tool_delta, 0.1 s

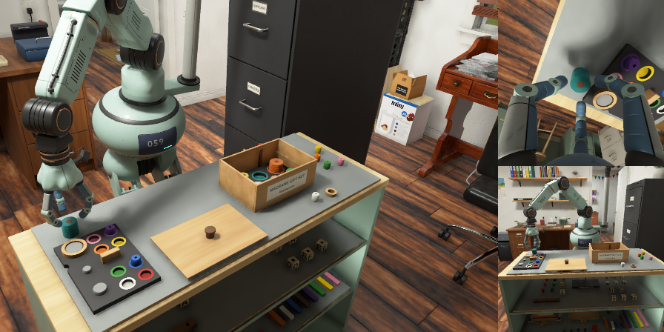R -396 634 783, 0 100 -1, 66 -1 -75, 48, tips 0 -32 147, 28 16 147, -28 16 147. Base. Camera 1506, 3 52 85, 100 -6 0

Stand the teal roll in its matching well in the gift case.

R499500513500500500501t500499500i500500500m500500500 B500500500
